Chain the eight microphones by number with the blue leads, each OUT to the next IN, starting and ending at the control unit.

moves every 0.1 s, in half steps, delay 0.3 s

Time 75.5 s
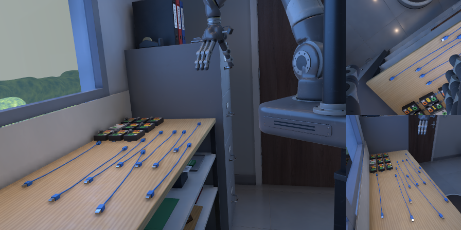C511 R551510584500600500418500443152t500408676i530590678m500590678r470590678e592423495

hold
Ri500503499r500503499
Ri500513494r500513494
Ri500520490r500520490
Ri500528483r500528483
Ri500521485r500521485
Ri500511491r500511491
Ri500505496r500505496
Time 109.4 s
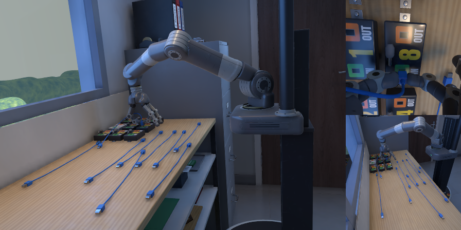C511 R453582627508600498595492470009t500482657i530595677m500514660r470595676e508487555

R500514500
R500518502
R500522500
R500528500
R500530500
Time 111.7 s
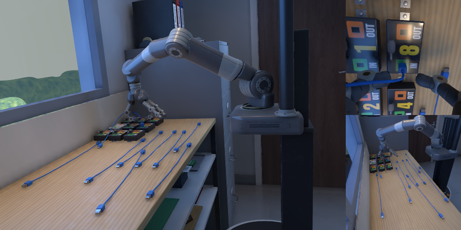C511 R450572624507600497595492471039t500468658i530624657m500530660r470624657e511482555

R435486416484492503500
R431496412484492503500
R431500412484494505500
R432502410484494505500
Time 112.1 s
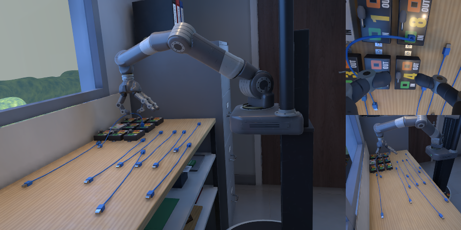C511 R438565608505599488597492476039t500468658i530624657m500530660r470624657e512480556

R433504412484492505500
R435516416484492505500
R441530422484494505500
R448552433486496503500
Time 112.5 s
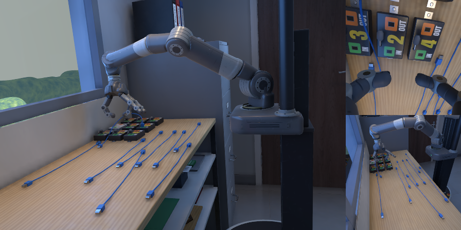C511 R425564591503598479598493481039t500468658i530624657m500530660r470624657e508486559

R457568445490496503500
R468574462492496503500
R480564475494498504500
R489546487496500502500
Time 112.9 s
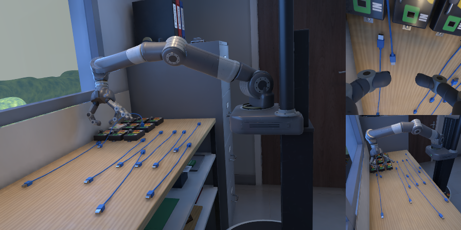C511 R411575573503595468599493487039t500468658i530624657m500530660r470624657e502497561

R494526494
hold
hold
hold
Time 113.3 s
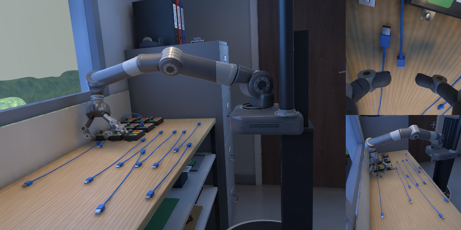C511 R408585569502594466599493488039t500468658i530624657m500530660r470624657e499504562

hold
R500512502500498500500t500504500m500496500
R502522506t500505500m500495500
R501530508500498500500t500505500m500495500
